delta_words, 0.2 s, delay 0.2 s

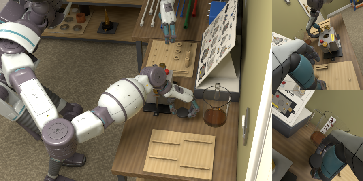R 103 1334 1229, 0 100 0, 99 0 -11, 46, tips 21 25 153, 30 92 154, 6 90 154. L 60 1208 1616, 0 100 1, -22 -1 98, 64, tips 21 -16 153, 34 -100 155, 9 -100 155. Base. Camera 2238, -5 70 72, 100 7 0

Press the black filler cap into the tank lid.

R left 1 up 35 away 1 close 15t501515497i500489498m500495499 L right 0 open 1t500500500i500500500m500500500 B500500500
